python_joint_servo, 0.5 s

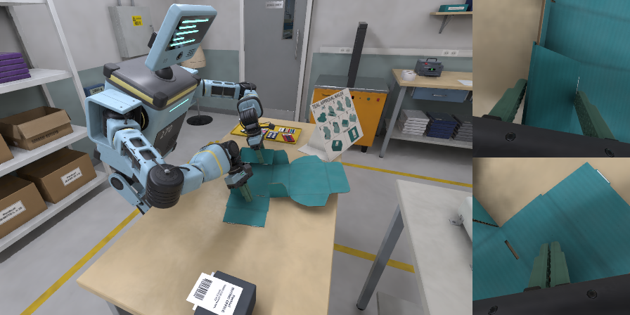R joints 100 37 -92 115 -137 90 -78, 514 -168 23, 45 -17 -88, -36 -93 -1, 2. L joints 107 33 -92 111 -120 82 -97, 513 107 55, 33 -2 -94, 3 -100 3, 66. Torso joints 398. Base. Camera 690 -885 650, -26 82 -51, 96 29 -2
right.servo_j([1.737, 0.645, -1.598, 2.013, -2.386, 1.575, -1.365])
right.gripper.move(0.002)
left.servo_j([1.871, 0.569, -1.599, 1.940, -2.089, 1.433, -1.690])
left.gripper.move(0.066)
torso.move(0.398)
base.move(0.000, 0.000, 0.000)

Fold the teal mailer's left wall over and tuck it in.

right.servo_j([1.737, 0.644, -1.600, 2.012, -2.390, 1.576, -1.365])
right.gripper.move(0.000)
left.servo_j([1.825, 0.679, -1.411, 1.808, -1.616, 1.341, -2.006])
left.gripper.move(0.070)
